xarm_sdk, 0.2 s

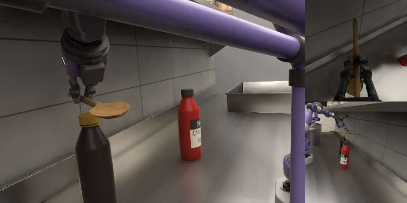R 342 229 1080, 72 -20 -66, -19 -98 9, 11. Camera -69 411 1126, 74 -65 -16, -67 -74 -8
arm.set_servo_cartesian([342.1, 228.6, 1080.1, 172.6, -48.3, -5.3])
arm.set_gripper_position(118)

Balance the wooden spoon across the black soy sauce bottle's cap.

arm.set_servo_cartesian([344.9, 235.2, 1079.1, 172.9, -48.1, -4.9])
arm.set_gripper_position(0)
